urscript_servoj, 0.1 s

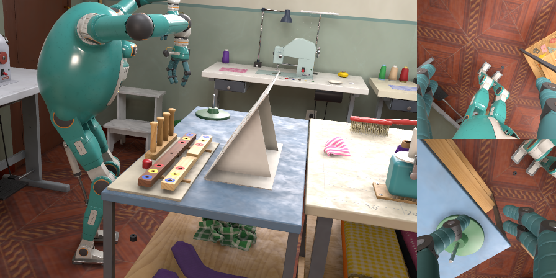R joints 88 81 -61 125 -81 91 117, 389 -241 965, -1 -1 -100, -62 78 0, 43, tips 0 -31 146, 12 29 147, -12 29 147. L joints 100 101 -60 124 -65 98 -4, 353 328 1076, 0 0 -100, 59 -81 0, 126, tips 0 75 145, 12 -74 147, -12 -74 147. Torso joints 449. Base. Camera 355 -2095 1325, 9 95 -31, 99 -7 7
servoj([1.5425, 1.4092, -1.0699, 2.1869, -1.4203, 1.5815, 2.0462]) # right
rq_move(168) # right
set_thumb([0.000, -0.031, 0.146]) # right
set_index([0.012, 0.029, 0.147]) # right
set_middle([-0.012, 0.029, 0.147]) # right
servoj([1.7435, 1.7710, -1.0447, 2.1634, -1.1365, 1.7137, -0.0774]) # left
rq_move(0) # left
set_thumb([0.000, 0.075, 0.145]) # left
set_index([0.012, -0.074, 0.147]) # left
set_middle([-0.012, -0.074, 0.147]) # left
set_torso([0.449])
set_base([0.000, 0.000, 0.0000])

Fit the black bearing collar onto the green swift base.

servoj([1.4478, 1.4825, -1.0859, 2.2977, -1.4823, 1.4987, 2.0633]) # right
rq_move(124) # right
set_thumb([0.000, -0.041, 0.146]) # right
set_index([0.012, 0.041, 0.147]) # right
set_middle([-0.012, 0.041, 0.146]) # right
set_base([0.000, 0.000, -0.0001])
